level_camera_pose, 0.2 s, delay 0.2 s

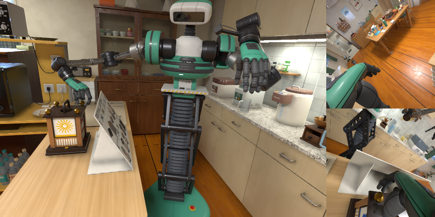R -416 305 942, 0 100 0, 99 0 -17, 36, tips 15 21 124, 24 72 125, 6 72 125, -10 40 66, -22 40 59. L 262 99 587, 0 100 0, 10 0 99, 96, tips 15 12 123, 21 -106 124, 4 -106 125, -13 -107 122, -28 -104 102. Base. Camera 1367, 2 32 95, 100 -6 0
R396576486500600500599500483036t500500500i500500500m500500500r500500500l500500500 L566525397500600500510500599096t500500500i500500500m500500500r500500500l500500500 B500500500

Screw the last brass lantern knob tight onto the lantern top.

R396576486500600500597500522033t500503500i500498500m500498500l501499501
